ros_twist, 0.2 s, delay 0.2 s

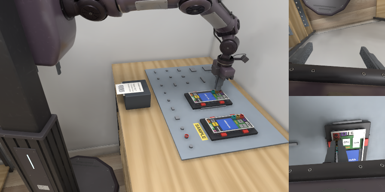R 232 -721 54, -1 0 -100, -96 -29 1, 4. L 281 122 51, 0 0 -100, 0 100 0, 110. Base. Camera -590 -437 588, 80 6 -60, 9 -100 2

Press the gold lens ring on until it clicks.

right_twist: {linear: {x: 0.000, y: 0.000, z: -0.003}, angular: {x: 0.00, y: 0.00, z: 0.00}}
right_gripper: {position: 0.007}
left_twist: {linear: {x: 0.000, y: 0.000, z: 0.000}, angular: {x: 0.00, y: 0.00, z: 0.00}}
left_gripper: {position: 0.110}
cmd_vel: {linear: {x: 0.000, y: 0.000}, angular: {z: 0.00}}
